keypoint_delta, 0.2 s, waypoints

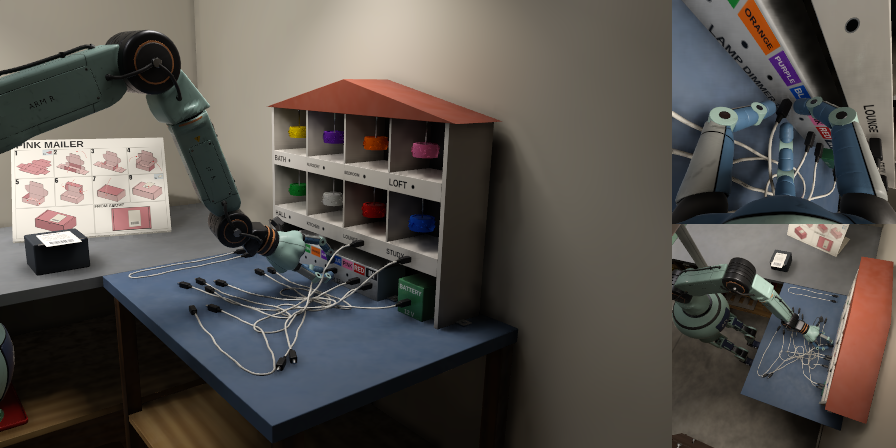R -20 412 1244, 74 50 45, 66 -43 -61, 26, tips 0 -19 146, 19 10 147, -17 14 147. Base. Camera 454, 0 24 97, 100 -1 0

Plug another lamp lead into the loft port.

R494507481500481516495483525t500500501i498500500m500497500 B500500500
